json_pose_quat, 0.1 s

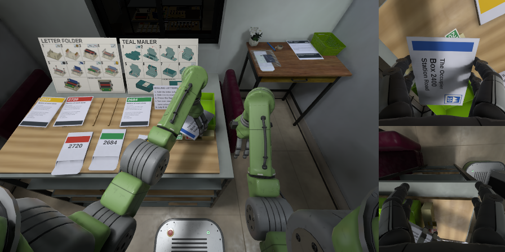R 456 -206 109, 9 -1 -100, -100 0 -9, 126, tips 19 -73 147, 18 74 146, -18 74 146, -18 -74 146. L 535 -7 105, -5 4 -100, 56 83 0, 115, tips 18 66 147, 18 -65 148, -18 -65 148, -18 66 148. Base. Head 0 55. Camera 105 -1 710, 57 0 -82, 0 -100 0
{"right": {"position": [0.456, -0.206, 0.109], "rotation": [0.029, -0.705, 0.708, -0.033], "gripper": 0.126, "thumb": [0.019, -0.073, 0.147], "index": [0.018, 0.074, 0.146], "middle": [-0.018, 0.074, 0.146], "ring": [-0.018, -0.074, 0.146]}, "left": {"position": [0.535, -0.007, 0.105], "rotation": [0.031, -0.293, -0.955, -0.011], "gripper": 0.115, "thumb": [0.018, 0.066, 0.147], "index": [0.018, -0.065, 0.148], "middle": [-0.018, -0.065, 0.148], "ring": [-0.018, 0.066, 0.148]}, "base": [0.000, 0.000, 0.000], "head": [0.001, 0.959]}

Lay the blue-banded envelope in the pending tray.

{"right": {"position": [0.457, -0.206, 0.108], "rotation": [0.029, -0.705, 0.708, -0.032], "thumb": [0.019, -0.074, 0.146]}, "left": {"position": [0.576, -0.028, 0.103], "rotation": [0.021, -0.175, -0.984, -0.002], "gripper": 0.100, "thumb": [0.018, 0.055, 0.150], "index": [0.018, -0.045, 0.151], "middle": [-0.018, -0.044, 0.151], "ring": [-0.018, 0.046, 0.151]}}
